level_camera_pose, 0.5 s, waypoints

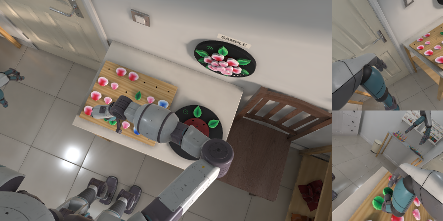R -299 1334 276, 0 100 1, -98 0 18, 13, tips 24 34 133, 26 80 136, 9 54 80. L -702 1176 370, 0 100 1, -36 1 -93, 119, tips 22 14 152, 30 -130 154, 6 -130 154. Base. Camera 1412, 0 97 23, 100 0 0
R425834319500600501402500518013t500500500i500500500m500500500 L325794342500600501464501407119t500500500i500500500m500500500 B500500500

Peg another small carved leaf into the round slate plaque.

R453832310500600501413501450000t501506497i501492497m500500499
